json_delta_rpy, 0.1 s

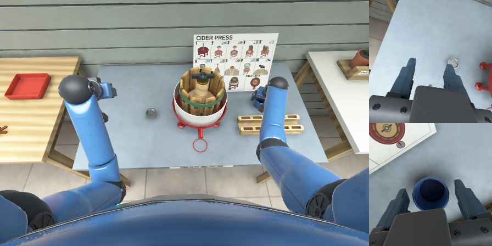R 651 -429 48, 36 -13 -93, -34 -94 0, 80. L 526 278 290, 58 8 -81, 14 -99 0, 50. Base. Camera 95 -2 829, 48 -2 -88, -3 -100 0

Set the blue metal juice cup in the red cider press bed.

{"right": {"position": {"x": 0.4, "y": 0.1, "z": 0.1}, "rotation": {"roll": 0.0, "pitch": 0.2, "yaw": 0.0}, "grip": 0.43}}
